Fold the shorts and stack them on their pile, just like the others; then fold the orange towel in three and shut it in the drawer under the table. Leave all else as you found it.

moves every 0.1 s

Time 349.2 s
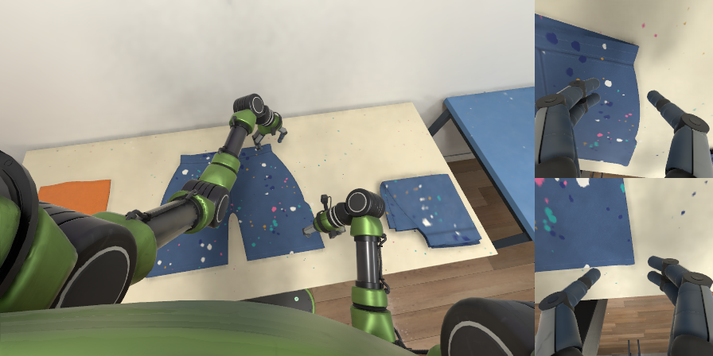C563 R543703305500600500599500516066t500458645i512541646m488541646e554653221 L501703394500600500595500533066t500542645i512459647m488459647e461640305 E511563

hold
hold
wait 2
R499503500t500504500i500496500m500496500 L499503500t500496500i500504500m500504500
R499507500t500508500i500494500m500494500 L499507501500499500500i500503500m500503500
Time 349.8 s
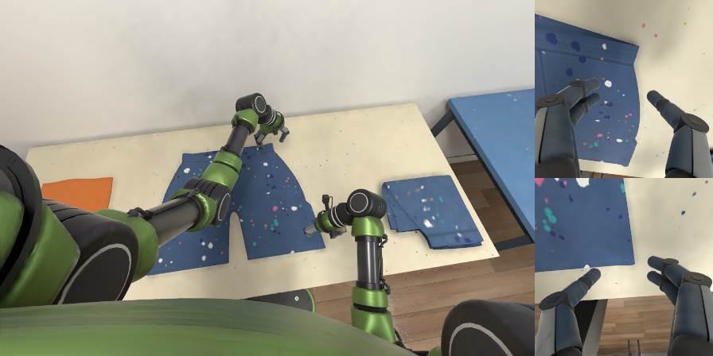C563 R544704305500600500599500515063t500460645i512539646m488539646e554653221 L502704394500600500595500532063t500540645i512460647m488460647e461640306 E512563

R499513501t500503500i500497500m500497500 L499512502500498500500t500485498i500511499m500511499
R499517501t500509499i500493499m500493499 L498516503500497500500t500497500i500503500m500503500
R498522501t500499500i500499500m500499500 L498521504500497500500t500488498i500510499m500510499
R498525502 L497525505500497500500t500505501i500497500m500497500
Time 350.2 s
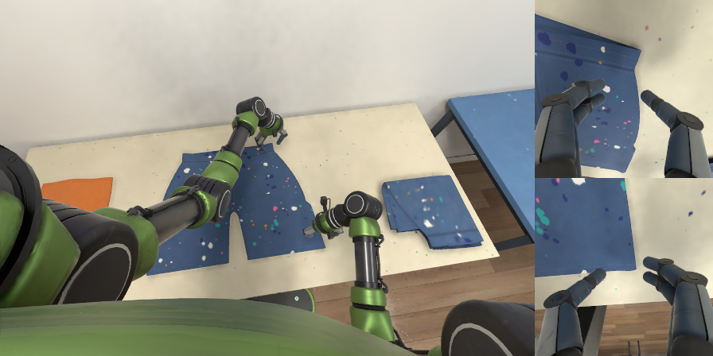C563 R543710305500600500599500515052t500465645i512534646m488534646e554653222 L502710396500600500594500535045t500530644i512468646m488468646e461639307 E512563

R497525501i500502501m500502501 L497525505500497500500t500505501
R498522502 L497522505501497500500
R498518501i500501500m500501500 L498518503
R499513500 L499513502501498500500
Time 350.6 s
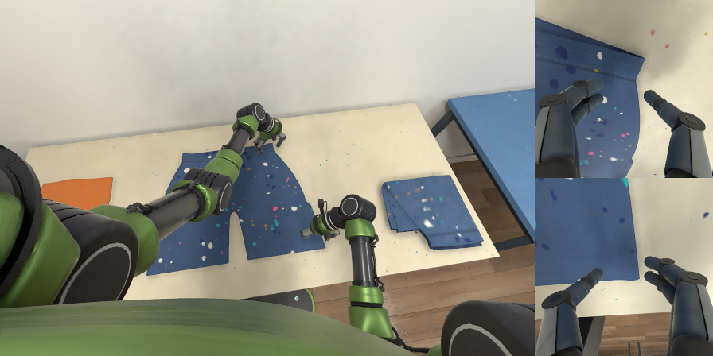C563 R543718306500600500599500515057t500463645i512536647m488536647e554653223 L501718397500600500593500538056t500537645i512464646m488464646e462637311 E512563

L499507501
R500503499 L499502500500499500500
hold
hold
hold
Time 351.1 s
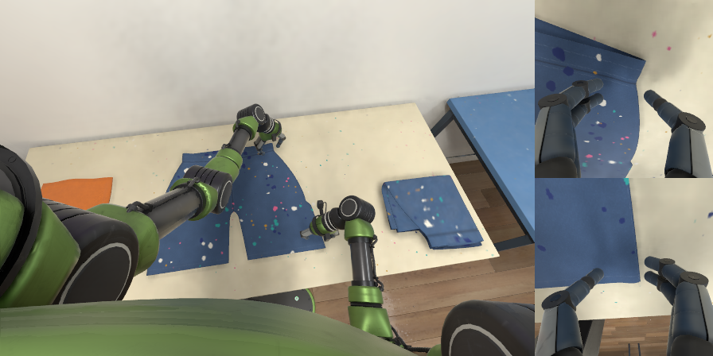C563 R543719306500600500599500515057t500463645i512536647m488536647e554653223 L501719398500600500592500539057t500537645i512464646m488464646e462636312 E512563

R499501500 L500501499
R499503500 L500503499
R500505500 L500506499
R500508499 L500508499
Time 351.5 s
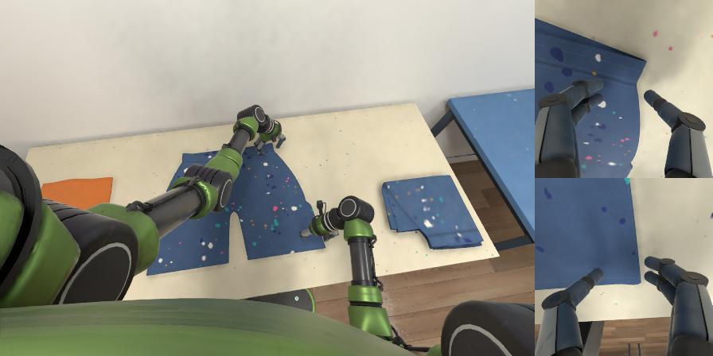C563 R543720306500600500599500515057t500463645i512536647m488536647e554653223 L501720398500600500592500539057t500537645i512464646m488464646e462635312 E512563

R500510499 L500510499
R500512499 L500512499
R500512499 L500512499
R500511500 L500511498
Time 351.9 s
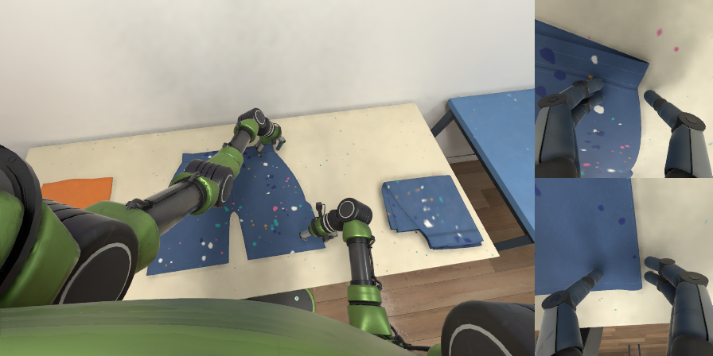C563 R543724306500600500599500515057t500463645i512536647m488536647e554654224 L501725398500600500592500539057t500537645i512464646m488464646e463633315 E512563

R499509499 L500508498
R499506499 L500505498
Li500500501
R500503499 L499503498m500501501
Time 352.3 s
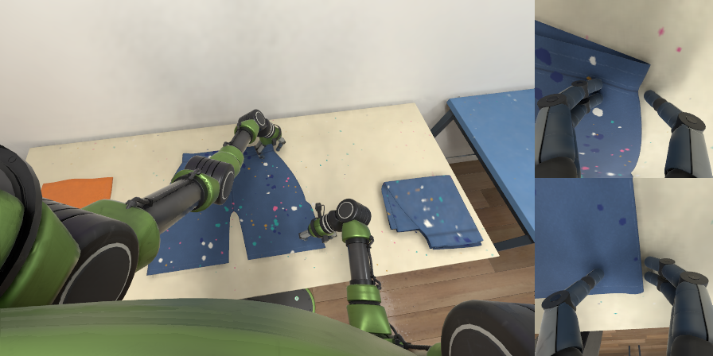C563 R542726306500600500599500515056t500463645i512536647m488536647e554654225 L501726398500600500592500539057t500537645i512463646m488463646e464632317 E512563

Rt500499501 Li500501501
hold
hold
R499503499500500500500t500505500i500495500m500495500 L498503498500501500500t500495500i500505500m500505500
R497503499500500501500 L497504497499501501500
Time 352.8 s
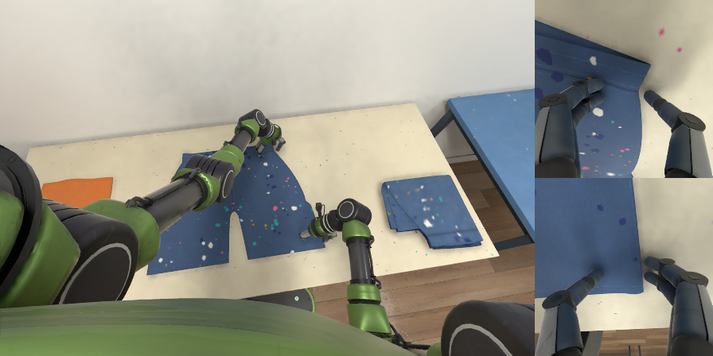C563 R542726307499600500599501515055t500464645i512536647m488536647e554654225 L501726398499600500592501539055t500537645i512464646m488464647e464632317 E512563

R496503498500500502500i500495500m500495500 L497504497t500495500m500505500
R496503498t500505500i500495500m500495500 L497504497499500501500t500495500i500504501m500505500
R496504498t500505500i500495500 L496504497t500495500i500504501m500505500
R495504498 L495504496
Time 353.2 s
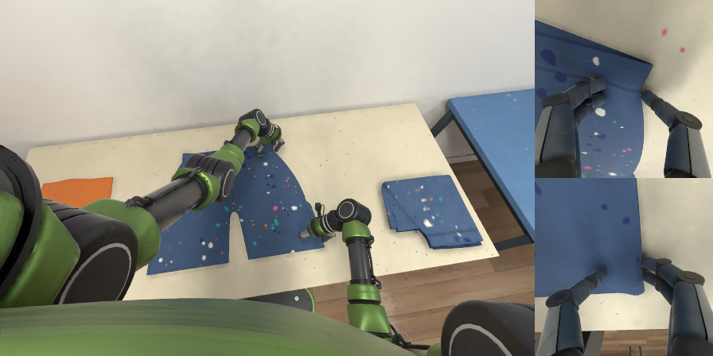C563 R541726307498600500599502515046t500469645i512531646m488533646e554654225 L500726398497600499592503538047t500532645i512467646m488468646e464631318 E512563

R495504497499500501500t500505500i500495500m500495500 L494504496t500495500i500505500m500505500
R495503497i500495500 L494504496t500495500i500505500m500505500
R495503497t500504500 L494504496t500495500i500505500m500505500
R495503498t500504500i500495500m500496500 L494504496t500495500i500504500m500505500
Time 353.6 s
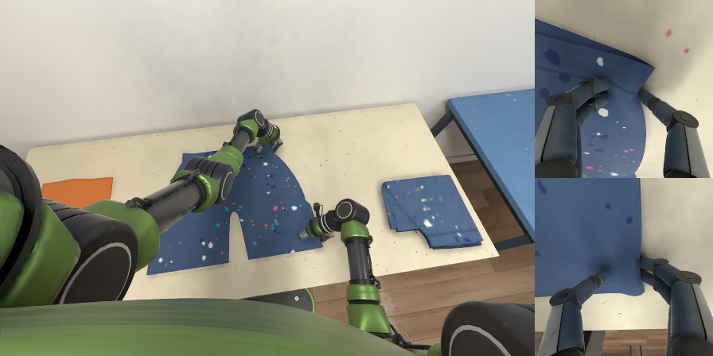C563 R540726307497600500599503515039t500473645i512528646m488530646e555654225 L499726398497600499592503539038t500528645i512472646m488473646e463633316 E512563

R494503497500500501500t500504500m500496500 L494503495t500495500i500504500m500505500
R494503497t500504500i500495500m500496500 L494503496t500495500i500504500m500505500
R494503497t500504500m500496500 L494503496t500495500i500504501m500504500
R495503498t500503500i500496500m500496500 L494503496t500495500i500503501m500504500
